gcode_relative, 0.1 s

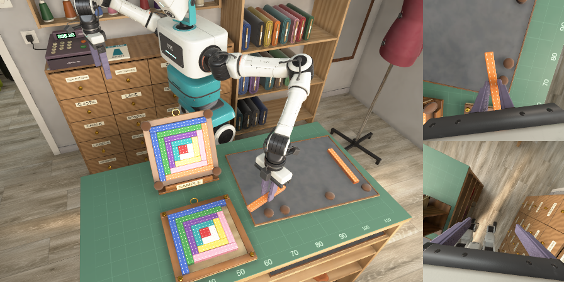R 424 -116 343, 0 0 -100, 0 -100 0, 128. L 135 658 77, 0 0 -100, -2 100 0, 23. Base. Camera 673 1066 939, -42 -61 -68, -82 57 0

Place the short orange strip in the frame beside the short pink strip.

T2 G91 G1 X8.1 Y0.2 Z1.2 A0.1 B0.0 C4.0 S0.4
